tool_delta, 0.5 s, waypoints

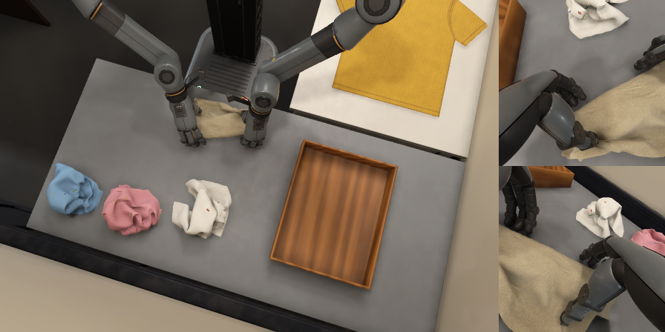R -164 1144 368, 22 97 1, 6 -1 -100, 92, tips 17 -8 123, 28 100 125, 6 101 125, -17 101 121. L -17 1131 360, -25 90 36, -8 -39 92, 60, tips 17 -8 123, 27 -85 125, 6 -85 125, -16 -85 121. Base. Camera 1165, 0 98 20, 100 0 0

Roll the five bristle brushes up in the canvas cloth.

R500500500500500500499t500501500i500500500m500499500r500500500 L499500506514500503501t500500501i500500500m500499500r500500500 B500500500
